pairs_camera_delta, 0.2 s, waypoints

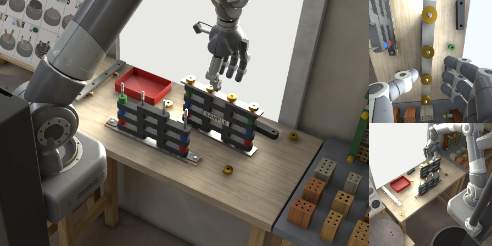R 113 -130 1616, -1 73 69, 56 -56 60, 45, tips 0 -36 175, 30 33 178, 0 32 178, -30 33 178. Base. Camera 1975, 6 -77 -63

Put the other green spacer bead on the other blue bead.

position x=+0 y=-1 z=-1 rotation rx=-0.3 ry=-0.2 rz=+0.2 grip=-1 thumb thumb_x=+0 thumb_y=+1 thumb_z=+0 index index_x=+0 index_y=+0 index_z=+0 middle middle_x=+0 middle_y=+0 middle_z=+0 ring ring_x=+0 ring_y=+0 ring_z=+0 | base forward=+0 left=+0 turn_left=+0.0
